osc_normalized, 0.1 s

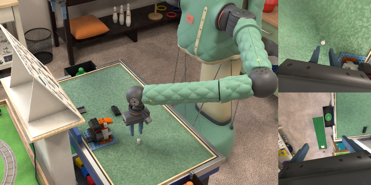R 774 -410 370, 0 0 -100, 0 100 0, 110. L 799 319 73, 0 0 -100, 97 -25 0, 29. Base. Camera 1488 1255 1198, -48 -63 -61, -80 60 1

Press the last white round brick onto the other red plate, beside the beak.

[0.000, 0.000, 0.000, 0.000, 0.000, 0.000, -1.00, -0.016, 0.012, -0.030, 0.000, -0.001, -0.007, 0.46, 0.000, 0.000, 0.000]
